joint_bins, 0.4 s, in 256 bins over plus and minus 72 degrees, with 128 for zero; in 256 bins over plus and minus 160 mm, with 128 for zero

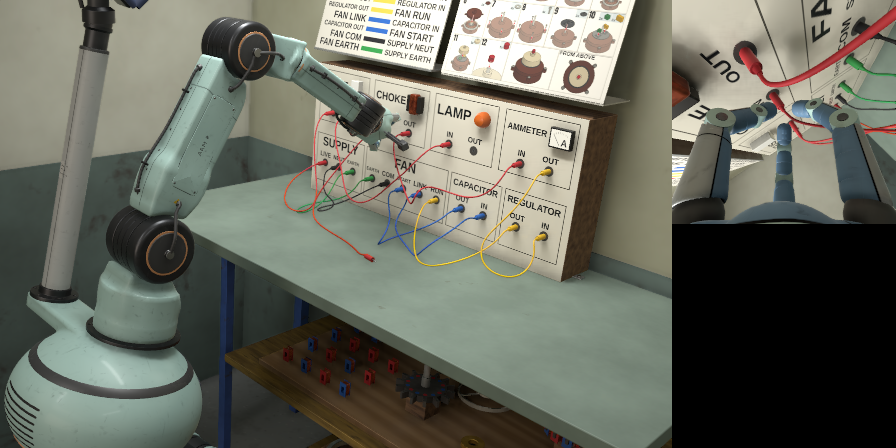R joints 3 10 98 103 35 122, 663 111 233, 79 52 -31, -61 63 -48, 21, tips 0 -18 145, 17 9 146, -16 10 146. Torso joints 101. Base. Camera -693 -1108 630, 67 66 -34, 72 -69 7

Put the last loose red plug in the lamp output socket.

133 118 135 103 129 87 46 128 126 129 128 128 129 127 128 129 128 128 128 128
